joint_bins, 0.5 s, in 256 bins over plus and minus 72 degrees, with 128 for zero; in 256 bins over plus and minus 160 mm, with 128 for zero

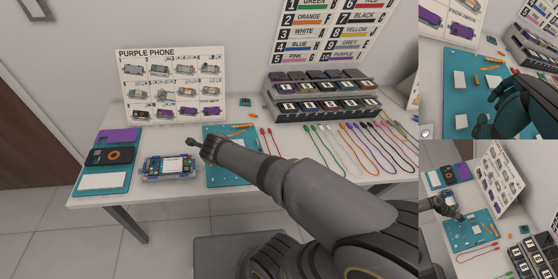R joints -30 -16 -2 137 -47 44 105, 390 86 53, 15 18 -97, 74 -67 -2, 13, tips 14 21 91, 14 58 92, 5 37 62. Torso joints 385. Base. Head -5 48. Camera 17 152 556, 67 -6 -74, -9 -100 0

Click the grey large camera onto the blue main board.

143 150 122 109 132 152 160 42 128 128 128 128 128 128 128 128 128 128 128 128 128 128 128
